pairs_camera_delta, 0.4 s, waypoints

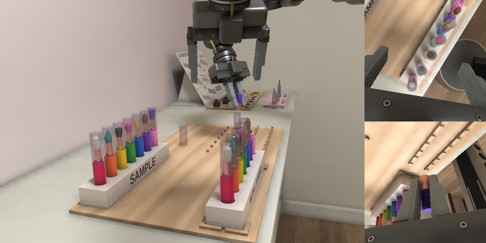R 160 -52 929, 24 95 -20, 89 -14 43, 13. L 76 -85 569, 4 78 63, 100 -4 -2, 99. Base. Camera 315, -4 -97 -24

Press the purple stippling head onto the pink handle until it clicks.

R: position x=-2 y=+25 z=-101 rotation rx=-0.4 ry=-6.9 rz=-1.7 grip=-13 | L: position x=-3 y=+1 z=-3 rotation rx=-0.1 ry=-0.5 rz=+0.1 grip=+11 | base forward=+0 left=+0 turn_left=+0.0
